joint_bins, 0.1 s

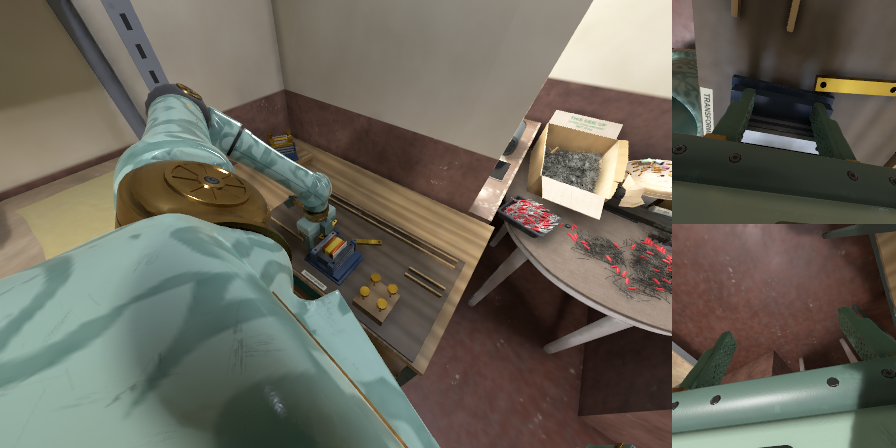R joints 66 47 -77 122 107 -114 110, 370 -187 976, 0 -1 -100, 0 100 -1, 110. L joints 62 92 -101 114 86 -59 -25, 263 475 869, 0 0 -100, 94 34 0, 60. Torso joints 402. Base. Head 60 48. Camera 85 68 1438, 34 58 -74, 86 -51 0

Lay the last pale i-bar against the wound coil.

128 128 128 128 128 128 128 255 128 128 128 128 128 128 129 139 128 128 128 128 128 128
